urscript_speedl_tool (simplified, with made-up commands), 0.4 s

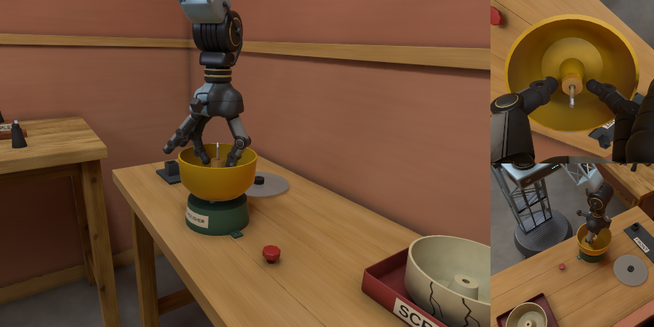R -57 260 745, 0 100 -1, -89 1 45, 44, tips 0 -35 175, 30 123 159, 0 33 178, -30 125 157. Camera 420, 1 34 94, 100 -3 0

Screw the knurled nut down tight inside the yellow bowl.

speedl(in_tool([0.000, 0.000, -0.001, 0.00, 0.01, -1.76]), a=5)
rq_move(180)
set_thumb([0.000, 0.000, 0.000])
set_index([0.000, 0.000, 0.000])
set_middle([0.000, 0.000, 0.000])
set_ring([0.000, 0.000, 0.000])
